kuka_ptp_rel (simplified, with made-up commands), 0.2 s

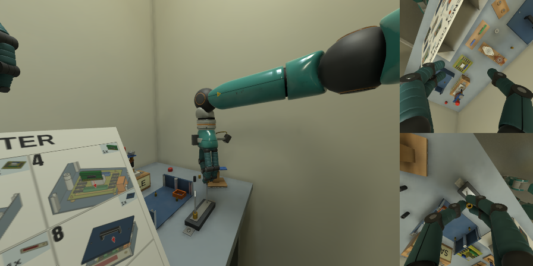R joints 91 41 -79 63 -85 85 37, 572 -166 102, -5 0 -100, -100 -6 5, 0, tips 0 -8 145, 12 7 146, -12 12 146. L joints 124 70 -93 99 -61 92 127, 438 212 332, 0 0 -100, 26 97 1, 79, tips 0 49 145, 12 -47 147, -12 -47 147. Torso joints 482. Base. Camera 196 -27 281, 95 -29 -11, -29 -96 0

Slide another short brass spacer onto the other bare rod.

R: PTP_REL {A1 -0.30, A2 -0.16, A3 -0.11, A4 -0.17, A5 -0.15, A6 -0.33, A7 -0.09}
L: GRIP(79.7)
